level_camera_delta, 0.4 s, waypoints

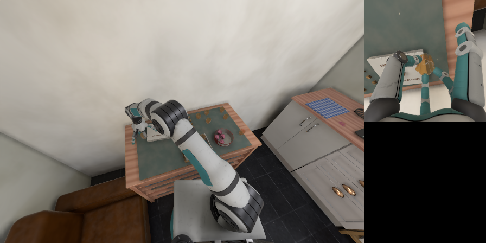R -292 765 512, -1 100 1, -62 -1 79, 36, tips 0 -26 146, 92 -30 144, 16 21 146, -15 21 146, -91 -29 144. Base. Camera 899, 0 77 64, 100 0 0

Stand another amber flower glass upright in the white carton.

R598500477500530499485t500514493i499500500m493489494r507490495l502500501 B500500500
